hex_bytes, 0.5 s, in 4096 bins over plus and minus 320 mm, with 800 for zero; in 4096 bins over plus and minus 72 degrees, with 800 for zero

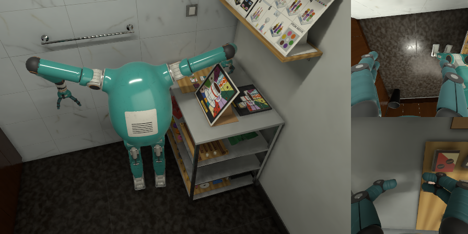R 393 1199 1603, 4 100 1, -94 4 -33, 47, tips 0 -33 129, 12 32 131, -12 31 131. L -763 1298 1356, 0 100 0, 99 0 15, 126, tips 0 75 145, 12 -74 147, -12 -74 147. Base. Camera 2109, 1 72 69, 100 -1 0

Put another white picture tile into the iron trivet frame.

6AAB357E37ED7E324E9F2800800800800800800800800800800800800800800800000800800800800800800800800800800800800
